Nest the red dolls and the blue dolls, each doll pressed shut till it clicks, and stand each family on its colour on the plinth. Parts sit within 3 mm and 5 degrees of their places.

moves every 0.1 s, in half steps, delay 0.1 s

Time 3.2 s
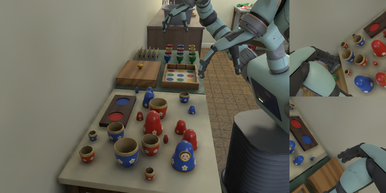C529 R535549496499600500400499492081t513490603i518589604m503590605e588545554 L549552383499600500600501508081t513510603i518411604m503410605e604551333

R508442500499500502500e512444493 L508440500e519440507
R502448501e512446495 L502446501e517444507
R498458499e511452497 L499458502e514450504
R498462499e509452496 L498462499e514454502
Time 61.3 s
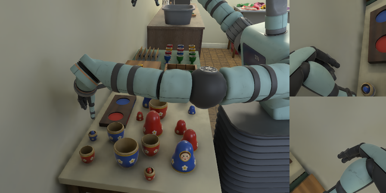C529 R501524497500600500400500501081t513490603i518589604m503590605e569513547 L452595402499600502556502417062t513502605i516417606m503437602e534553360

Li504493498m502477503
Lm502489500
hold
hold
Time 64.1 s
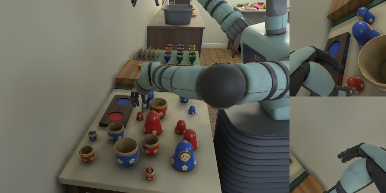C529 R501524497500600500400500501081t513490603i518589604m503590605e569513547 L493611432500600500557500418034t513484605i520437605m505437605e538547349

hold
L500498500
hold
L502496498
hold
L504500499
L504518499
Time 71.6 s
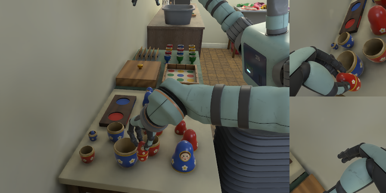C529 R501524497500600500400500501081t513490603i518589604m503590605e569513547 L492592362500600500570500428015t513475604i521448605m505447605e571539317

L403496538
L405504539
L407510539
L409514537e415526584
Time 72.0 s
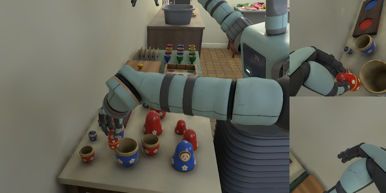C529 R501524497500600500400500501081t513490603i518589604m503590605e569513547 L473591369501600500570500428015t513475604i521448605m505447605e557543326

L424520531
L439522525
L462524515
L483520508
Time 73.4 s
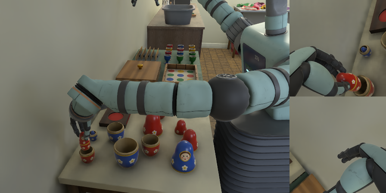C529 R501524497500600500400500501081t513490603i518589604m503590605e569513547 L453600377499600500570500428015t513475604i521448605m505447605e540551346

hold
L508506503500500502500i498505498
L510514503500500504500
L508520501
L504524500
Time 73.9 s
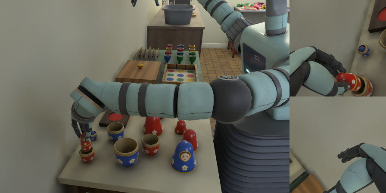C529 R501524497500600500400500501081t513490603i518589604m503590605e569513547 L453602377498600500570501428015t513475604i520448605m505447605e540553344

L502526500
L502524500
L504522500
L504516500
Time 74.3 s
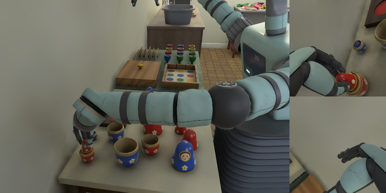C529 R501524497500600500400500501081t513490603i518589604m503590605e569513547 L453609377498600500570501428015t513475604i520448605m505447605e540556344

L504510500
L504506500
hold
hold
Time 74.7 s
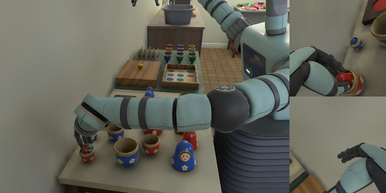C529 R501524497500600500400500501081t513490603i518589604m503590605e569513547 L453611377498600500570501428015t513475604i520448605m505447605e540557344

Lt501491498i499504499m500504498
Lt500497499i500501499m500502499
Lt500501500i500499500m500499500
Lt500501500i500499500m500499500
Lt500502500i500498500m500498500
Lt500502500i500497500m500497500
Lt500505500i500494500m500495500
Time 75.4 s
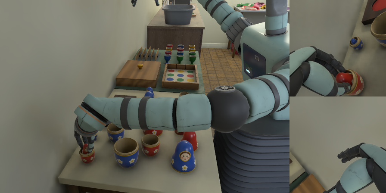C529 R501524497500600500400500501081t513490603i518589604m503590605e569513547 L453611377498600500570501428020t513478604i520446605m505445605e540557344

Lt500503500i500495500
hold
hold
hold
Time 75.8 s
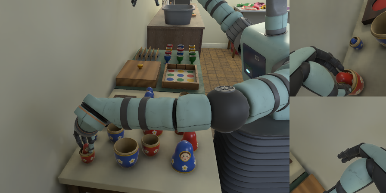C529 R501524497500600500400500501081t513490603i518589604m503590605e569513547 L453611377498600500570501428028t513481604i520440605m505440605e540557344

hold
L504478502t500506500i500495500m501494500
L508458503t500509500i500492500m501492500
L529450512500504500500e512468483
L554452523500508500500m500496500e524460467
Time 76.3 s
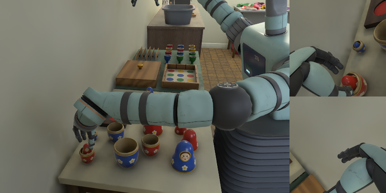C529 R501524497500600500400500501081t513490603i518589604m503590605e569513547 L454606378498600500570501428039t513486604i520435605m506434605e541555343

L577466532500510500500e534464456
L594480538500512498500e542466453
L600490540500512498500
L600492542500512498500
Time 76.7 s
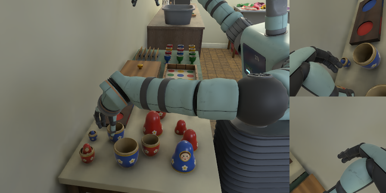C529 R501524497500600500400500501081t513490603i518589604m503590605e569513547 L472600385497600499564501423045t513489604i520432605m506432605e549546333

L599494544502512498500
L599494544502512498500
L602494543500512496500
L600496542500512496500
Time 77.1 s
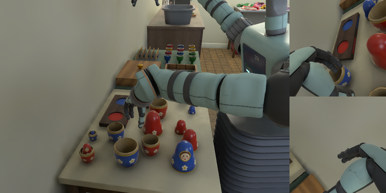C529 R501524497500600500400500501081t513490603i518589604m503590605e569513547 L496599396498600500556501417045t513490604i520432605m506432605e559540325

L600496542500512498500e522482489
L600496542500512498500e517482492
L599500544500512498500e508490497
L598506542500512496500e502496500
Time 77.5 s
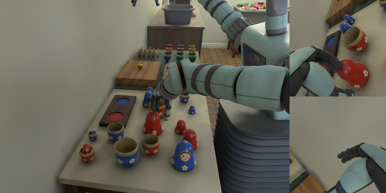C529 R501524497500600500400500501081t513490603i518589604m503590605e569513547 L517599405498600500549501413045t513490604i520432605m506432605e563536322

L582516536500512496500
L561528528500510498500
L536530517
L519524506500504498500
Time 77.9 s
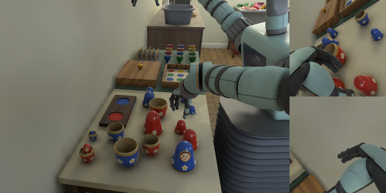C529 R501524497500600500400500501081t513490603i518589604m503590605e569513547 L530604411499600500543501410045t513490604i520432605m506432605e562537323

L510514503
L504508500
L502502500
hold
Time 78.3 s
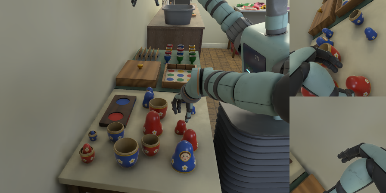C529 R501524497500600500400500501081t513490603i518589604m503590605e569513547 L531607411500600500542500409045t513490604i520432605m506432605e561539323

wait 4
L502498500
hold
hold
L502514498
L502528498
L502532498
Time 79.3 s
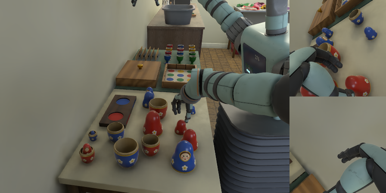C529 R501524497500600500400500501081t513490603i518589604m503590605e569513547 L531610411500600500542500409045t513490604i520432605m506432605e560542323

L502530498
L502522500
L502512500
hold
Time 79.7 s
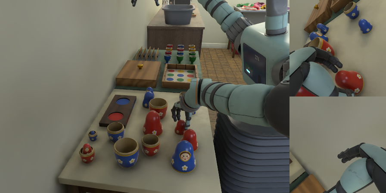C529 R501524497500600500400500501081t513490603i518589604m503590605e569513547 L531616411500600500542500409045t513490604i520432605m506432605e559545324

hold
L502498500
hold
Lt500497500i500503500m500503500
Lt500494500i500505500m500505500
Lm500505500
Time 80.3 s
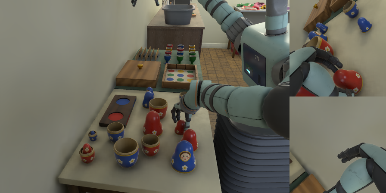C529 R501524497500600500400500501081t513490603i518589604m503590605e569513547 L531616411500600500542500409040t513487604i520435605m505434605e559545324

Lt500495500i500505500m500505500
Lt500496500i500505500m500505500
Lt500496500m500505500
Lt500496500i500504500m500505500
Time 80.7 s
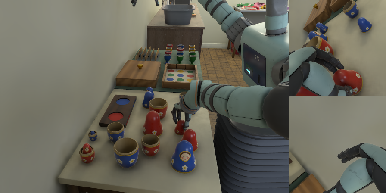C529 R501524497500600500400500501081t513490603i518589604m503590605e569513547 L531616411500600500542500409029t513482604i520440605m505440605e559545324

Lt500501500i500504500m500505500
Lt500498500i500501500m500501500
Lt501491498i499502499m500503498
Lt501484497i499504499m500504498
Lt501484496i499506498m500506497
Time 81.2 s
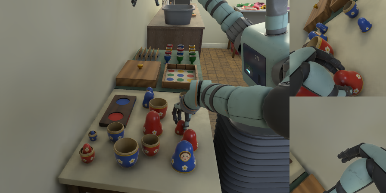C529 R501524497500600500400500501081t513490603i518589604m503590605e569513547 L531616411500600500542500409027t513482604i520442605m506442605e559545324

L502494500i499507499m500508498
L502480500i499508498
L502462500500498500500
L500440500500496500500m499508497
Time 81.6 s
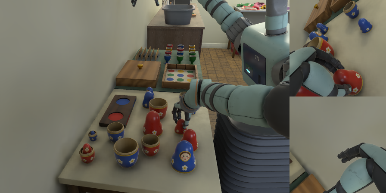C529 R501524497500600500400500501081t513490603i518589604m503590605e569513547 L531614411500600500542500409026t513480604i520442605m506442605e560543323

L492424497500494500500
L471420486500492500500
L448426478500490500500
L427448469500490500500
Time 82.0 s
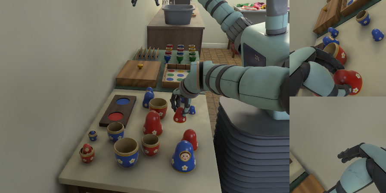C529 R501524497500600500400500501081t513490603i518589604m503590605e569513547 L526598409500600500547500412026t513481604i520442605m505443605e565535322

L414470463500490500500e493494507
L410486461500490502500
L408494460500490502500
L408496460498490500500
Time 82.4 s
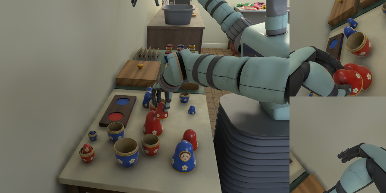C529 R501524497500600500400500501081t513490603i518589604m503590605e569513547 L507592401500600500553500415026t513481604i520442605m505443605e562535324

L408496460498488502500
L408498461500488502500
L410500461500490502500
L408498460500490502500e460520533
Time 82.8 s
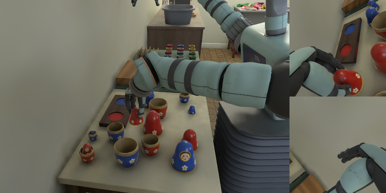C529 R501524497500600500400500501081t513490603i518589604m503590605e569513547 L486592392501600501560500420026t513481604i520442605m505443605e555539328

L408498460498490502500e454518543
L408502461498490502500e454524549
L410506461498488502500
L424510466498490502500
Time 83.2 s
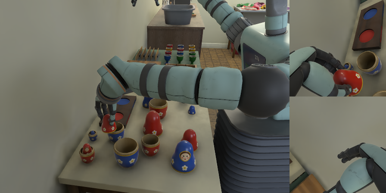C529 R501524497500600500400500501081t513490603i518589604m503590605e569513547 L465592383501600500565500424026t513481604i520442605m505443605e545544339

L443518475498492502500
L464520483
L483520490500496502500
L495514495500496502500
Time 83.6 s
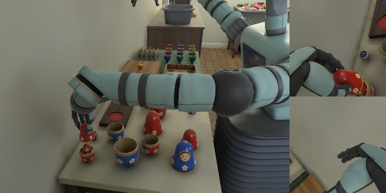C529 R501524497500600500400500501081t513490603i518589604m503590605e569513547 L453596378501600500569500427026t513481604i520442605m505443605e540550346

L500508500
hold
hold
hold
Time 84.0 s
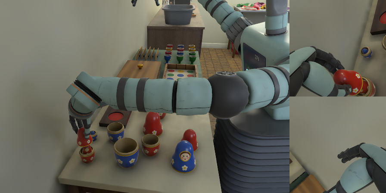C529 R501524497500600500400500501081t513490603i518589604m503590605e569513547 L453598377500600500570500428026t513481604i520442605m505443605e539550347

hold
hold
L506496501
Lt500485497i499507499m500507498
hold
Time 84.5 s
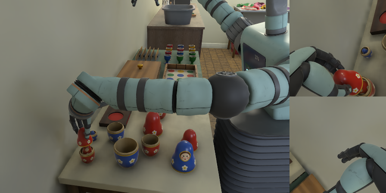C529 R501524497500600500400500501081t513490603i518589604m503590605e569513547 L453598377500600500570500428026t513481604i520442605m505443605e539550346

L504496500
hold
L504498500
L504512499
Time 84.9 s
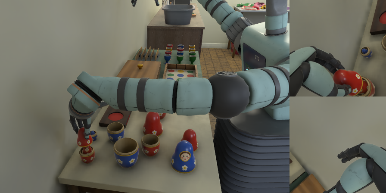C529 R501524497500600500400500501081t513490603i518589604m503590605e569513547 L453598377500600500570500428026t512480605i520442605m505442605e539550346

L504526499
L504530500
L504530500
L502520500
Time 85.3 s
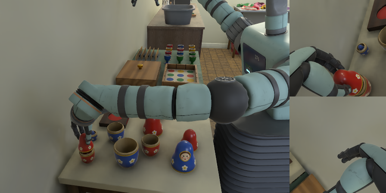C529 R501524497500600500400500501081t513490603i518589604m503590605e569513547 L453604377500600500570500428026t512480605i520442605m505442605e539553346

L502510500502500500500
L504506500
L504506500500500500500
L504508500
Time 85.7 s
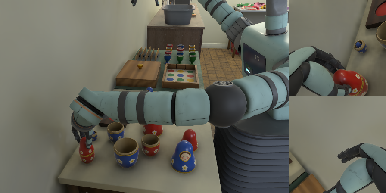C529 R501524497500600500400500501081t513490603i518589604m503590605e569513547 L453607377500600501570501428026t512480605i520442605m505442605e539555346

L504510500
hold
hold
L502490498
L504470499500504498500
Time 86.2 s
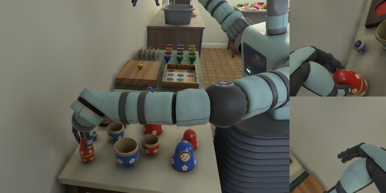C529 R501524497500600500400500501081t513490603i518589604m503590605e569513547 L453607377500600501570501428026t511480604i520442605m505442605e539556346

L508444501500510500500t503485496i499507498
L520424504500516500500
L541420507500520500500
L563428510500522500500
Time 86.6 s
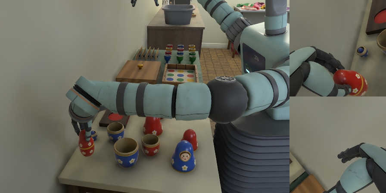C529 R501524497500600500400500501081t513490603i518589604m503590605e569513547 L455595378501600501563500422026t513480604i520442605m505442605e541550343

L581446512500522500500
L593470513500524500500
L599486514500524498500
L601494514500524498500e546488453
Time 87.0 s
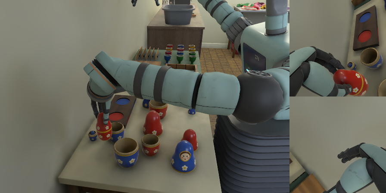C529 R501524497500600500400500501081t513490603i518589604m503590605e569513547 L473586380499600500549500413026t513480604i520442605m505442605e552545330

L601498516500524498500e545490459
L599502516500522498500e543492465
L585508512502520496500
L567516510502516496500
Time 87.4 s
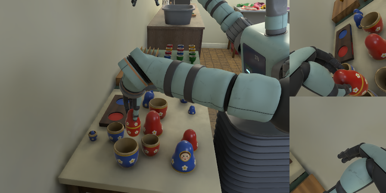C529 R501524497500600500400500501081t513490603i518589604m503590605e569513547 L494586384499600500533500406026t513480604i520442605m505442605e563542321

L543518507500512498500
L524518505500508498500t500486496
L512512501
L506506501500502498500
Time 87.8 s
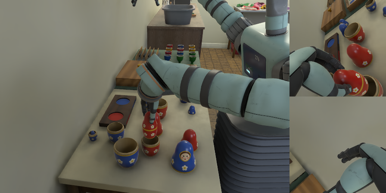C529 R501524497500600500400500501081t513490603i518589604m503590605e569513547 L502591385500600500526500403026t513480604i520442605m505442605e565543319

hold
L504498502500502500500
hold
L502496500
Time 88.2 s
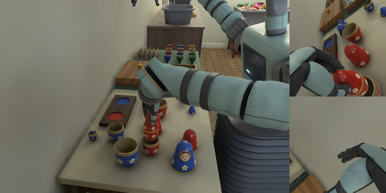C529 R501524497500600500400500501081t513490603i518589604m503590605e569513547 L503591385501600500525500403026t512480604i520442605m505442605e565544319

L500498500
L500506500500500502500
L500514500500500504500
L500526500
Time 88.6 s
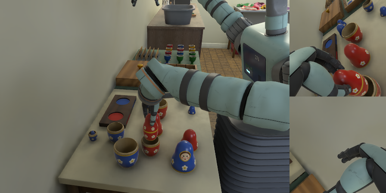C529 R501524497500600500400500501081t513490603i518589604m503590605e569513547 L502593385500600500524500403026t512480604i520442605m505442605e565544319

L502536500
L502538500
L502538500
L502530500
